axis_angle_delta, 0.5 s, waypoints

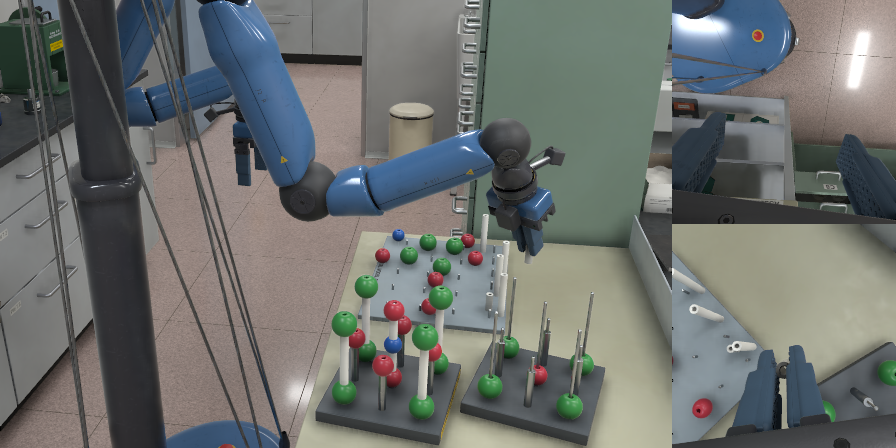R 550 -376 189, 40 20 -90, 45 -89 0, 11. L 196 216 148, 0 0 -100, 54 84 0, 94. Base. Camera -115 -1432 761, 27 87 -41, 96 -29 0

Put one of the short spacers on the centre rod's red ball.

right position: -5.8 -15.3 2.3; rotation: -0.11 0.17 -0.98 1.2; gripper: 0.9
left position: 0.0 0.0 0.0
base: 0.0 0.0 0.0
